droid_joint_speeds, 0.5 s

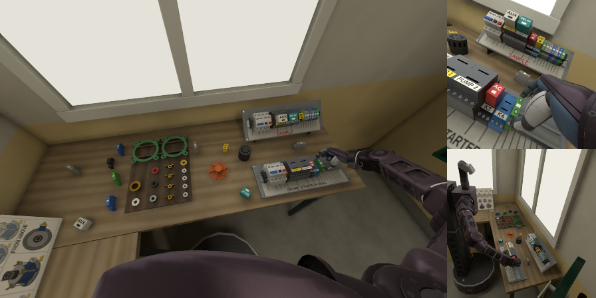R joints 52 63 -84 58 144 -38 -52, 491 -382 63, -9 35 -93, 97 26 1, 27, tips 13 10 105, 13 62 105, 6 37 53, -9 36 47, -18 35 43. Torso joints 715. Base. Camera 122 2 665, 56 5 -83, 8 -100 0

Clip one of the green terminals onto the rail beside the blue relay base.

[-0.03, -0.02, 0.02, -0.04, 0.02, -0.01, -0.04, 0.85, 0.000, 0.000, 0.000, 0.000, 0.000, 0.000, 0.000, 0.000, 0.000, 0.000, 0.000, 0.000, 0.000, 0.000, 0.000, 0.000, 0.000, 0.000, 0.000]
